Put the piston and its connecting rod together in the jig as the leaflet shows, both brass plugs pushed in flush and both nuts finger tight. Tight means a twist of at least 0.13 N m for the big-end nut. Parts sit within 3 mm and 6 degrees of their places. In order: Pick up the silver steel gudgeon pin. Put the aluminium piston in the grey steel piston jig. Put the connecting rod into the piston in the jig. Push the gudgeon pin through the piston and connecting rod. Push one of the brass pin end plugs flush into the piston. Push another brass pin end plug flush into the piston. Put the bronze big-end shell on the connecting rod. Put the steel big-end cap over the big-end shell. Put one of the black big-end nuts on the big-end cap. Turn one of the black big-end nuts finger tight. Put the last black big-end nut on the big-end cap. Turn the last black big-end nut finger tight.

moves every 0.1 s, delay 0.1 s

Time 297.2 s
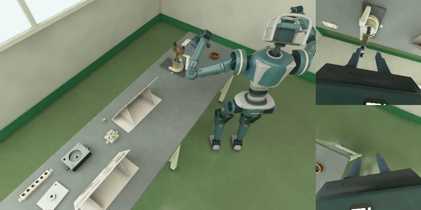C553 R782773670500593537600501497044e800746581 L564769598460583540438508422044e559769523

hold
hold
hold
hold
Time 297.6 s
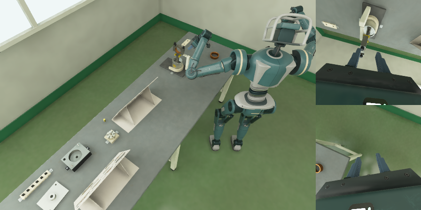C553 R782773670500593537600501497044e800746581 L564769598460583540438508422044e559769523

hold
hold
hold
hold
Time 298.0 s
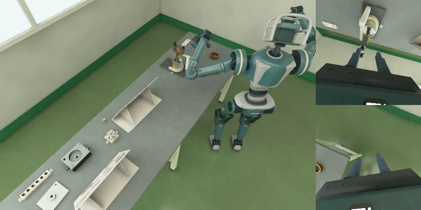C553 R782773670500593537600501497044e800746581 L564769598460583540438508422044e559769523

done
